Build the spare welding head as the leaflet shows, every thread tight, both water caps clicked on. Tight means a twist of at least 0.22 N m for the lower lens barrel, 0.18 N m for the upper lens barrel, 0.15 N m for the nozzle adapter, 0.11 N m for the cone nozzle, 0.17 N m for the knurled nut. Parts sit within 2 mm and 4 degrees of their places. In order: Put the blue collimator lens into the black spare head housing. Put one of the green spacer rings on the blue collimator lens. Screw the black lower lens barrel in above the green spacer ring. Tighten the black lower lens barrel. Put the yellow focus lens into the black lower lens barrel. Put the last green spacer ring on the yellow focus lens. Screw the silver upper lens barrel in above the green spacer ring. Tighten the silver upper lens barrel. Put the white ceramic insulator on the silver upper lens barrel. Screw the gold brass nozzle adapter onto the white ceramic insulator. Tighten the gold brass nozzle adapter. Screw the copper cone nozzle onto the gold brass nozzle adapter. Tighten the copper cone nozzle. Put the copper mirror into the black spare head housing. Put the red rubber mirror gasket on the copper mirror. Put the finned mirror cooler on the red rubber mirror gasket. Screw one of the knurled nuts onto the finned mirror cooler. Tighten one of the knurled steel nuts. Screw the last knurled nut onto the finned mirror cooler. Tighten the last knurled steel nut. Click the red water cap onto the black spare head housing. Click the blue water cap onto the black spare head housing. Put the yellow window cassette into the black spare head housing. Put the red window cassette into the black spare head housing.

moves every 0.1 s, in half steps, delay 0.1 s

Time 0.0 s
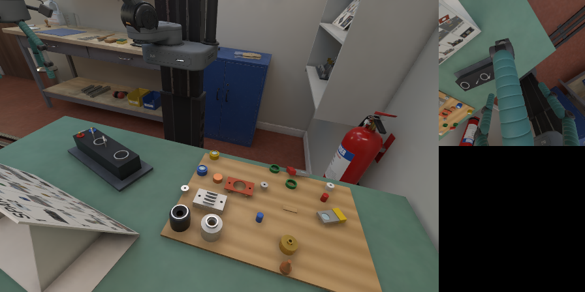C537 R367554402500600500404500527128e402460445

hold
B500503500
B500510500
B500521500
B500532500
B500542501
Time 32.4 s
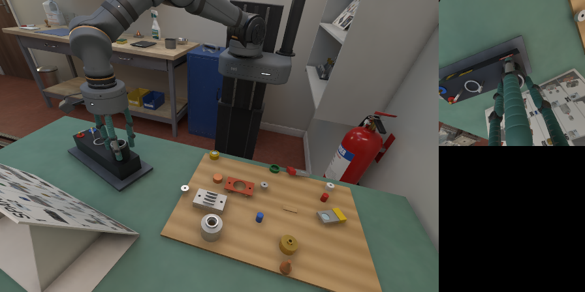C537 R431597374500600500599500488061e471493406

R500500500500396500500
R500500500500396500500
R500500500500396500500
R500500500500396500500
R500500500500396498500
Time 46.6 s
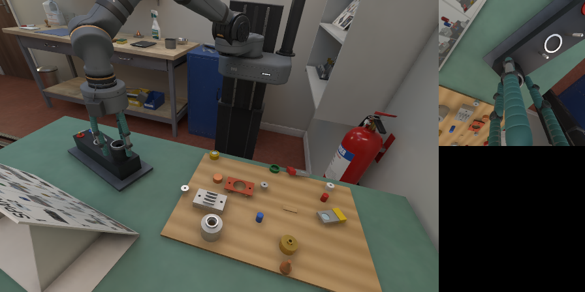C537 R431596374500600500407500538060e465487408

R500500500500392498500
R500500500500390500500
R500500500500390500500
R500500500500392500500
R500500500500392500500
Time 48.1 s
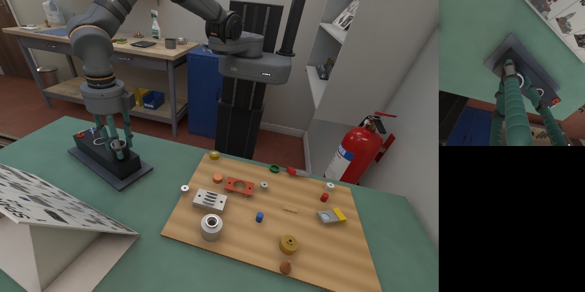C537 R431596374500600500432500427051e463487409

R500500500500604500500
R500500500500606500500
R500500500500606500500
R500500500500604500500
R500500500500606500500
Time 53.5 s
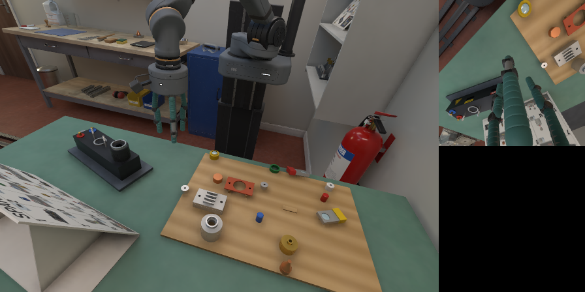C537 R472587387499600499598500481068e503471415

R596540529502470500500
R594546528502470500500
R588552527502470498500
R577556524500472498500
R552552517500482500500
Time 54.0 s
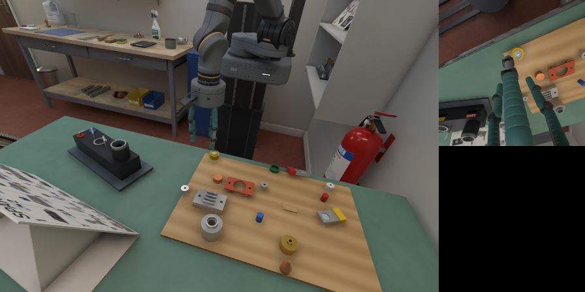C537 R498599395499600500600501510068e515471414

R527542510500492500500
R510522502
R502506500
hold
hold
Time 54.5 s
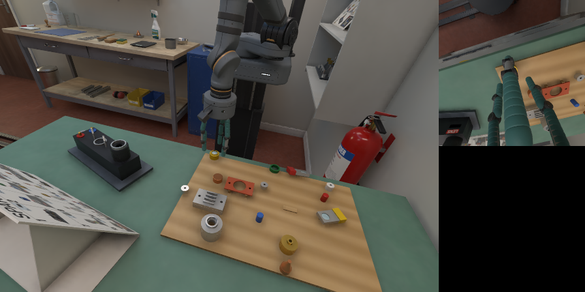C537 R505608398500600500598500518068e516477411

R498516500502500500482e499516496
R496532501e492528490
R496532501e488526489
R498524500
R500514500
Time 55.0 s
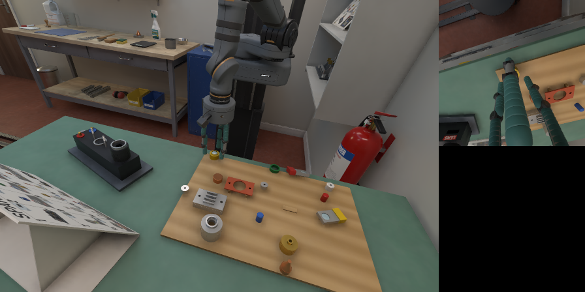C537 R505612398500600501598500518055e515481409

hold
hold
R500500500500500500479
hold
hold
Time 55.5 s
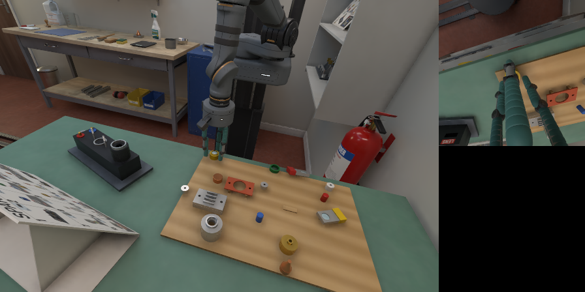C537 R505614398500600501598500518048e514483408

hold
hold
hold
hold
hold
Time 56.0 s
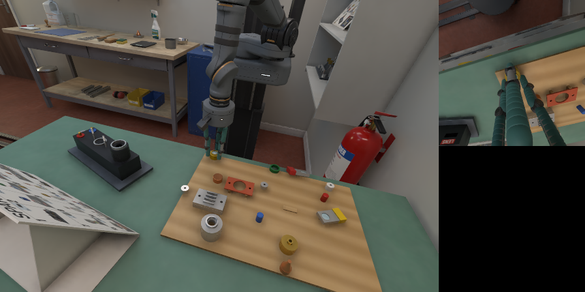C537 R505614398500600501598500518034e514483408

R498480500
R492458498
R473440492
R448434483
R425434476500500498500
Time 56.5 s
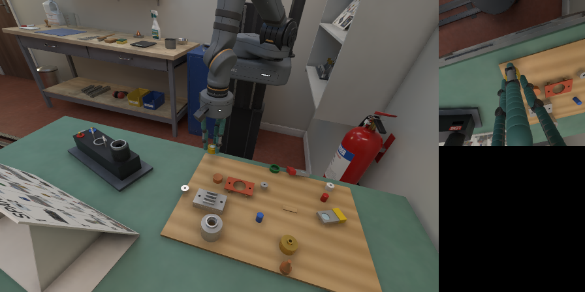C537 R501604397499600500598501518034e515477411

R414442473
R406448470
R402450469498502500500
R402456469
R400460469
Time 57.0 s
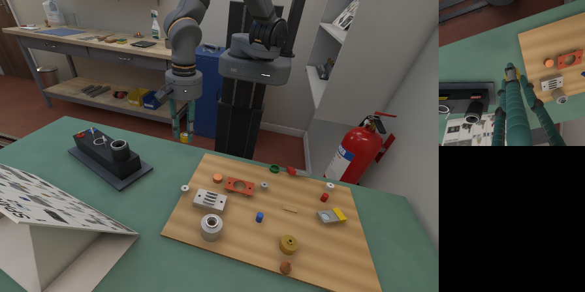C537 R477589389500600501598500517034e506470414

R400464469
R398468468
R396472468500502502500
R398476468
R400484469498502502500
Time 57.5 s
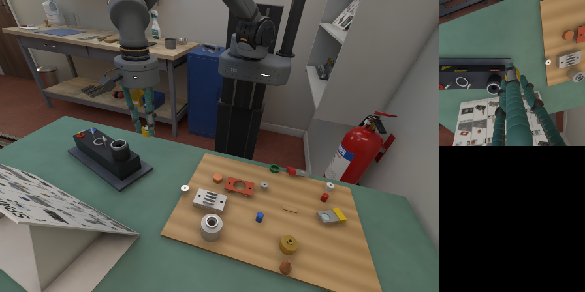C537 R450580380500600501599499516034e490475412

R408496470
R431510477
R460520487
R485514493
hold
